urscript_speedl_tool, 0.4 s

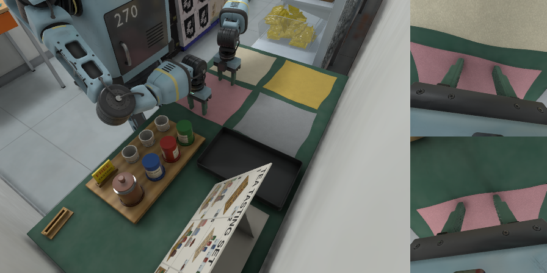R -60 713 711, 0 100 1, -82 0 58, 55. L 68 712 891, 1 100 0, 81 0 -58, 56. Base. Camera 729, -3 78 62, 100 4 0

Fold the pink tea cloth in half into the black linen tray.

speedl(in_tool([0.000, 0.000, 0.009, 0.00, 0.00, 0.00]), a=5) # right
rq_move(125) # right
speedl(in_tool([0.000, 0.000, 0.013, 0.00, 0.00, 0.00]), a=5) # left
rq_move(125) # left
set_base([0.000, 0.000, 0.000])
